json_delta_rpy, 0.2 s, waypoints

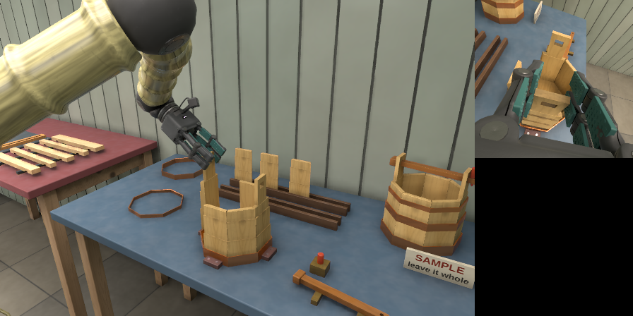R 698 -196 245, 28 -76 -58, -94 -35 0, 40. Camera 274 -903 563, 54 75 -37, 80 -59 -3

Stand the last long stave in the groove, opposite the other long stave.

{"arm": {"position": {"x": -0.4, "y": 0.7, "z": -4.7}, "rotation": {"roll": 0.5, "pitch": -0.5, "yaw": 0.0}, "grip": 0.27}}
